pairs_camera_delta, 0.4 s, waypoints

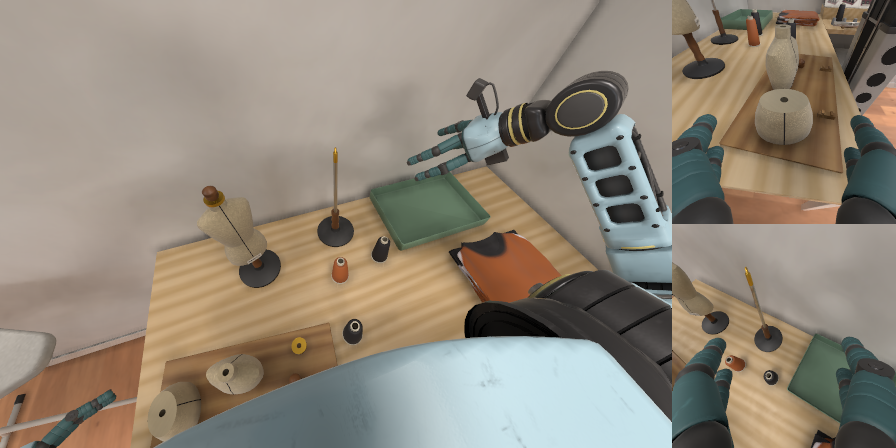R 207 -152 479, -53 2 84, 66 -62 43, 112, tips 19 -66 131, 19 66 131, -19 66 131, -19 -66 131. L -459 427 445, 80 -4 60, 43 74 -52, 112, tips 19 73 127, 19 -73 127, -19 -73 127, -19 73 127. Base. Head -19 55. Camera 730, 0 -57 -82

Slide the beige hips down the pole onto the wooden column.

R: position x=+0 y=+0 z=+0 thumb thumb_x=+0 thumb_y=+0 thumb_z=+0 index index_x=+0 index_y=+0 index_z=+0 middle middle_x=+0 middle_y=+0 middle_z=+0 ring ring_x=+0 ring_y=+0 ring_z=+0 | L: position x=+75 y=+16 z=+85 rotation rx=+0.3 ry=-0.6 rz=-0.5 index index_x=+0 index_y=+0 index_z=+0 middle middle_x=+0 middle_y=+0 middle_z=+0 ring ring_x=+0 ring_y=+0 ring_z=+0 | base forward=+0 left=+0 turn_left=+0.0
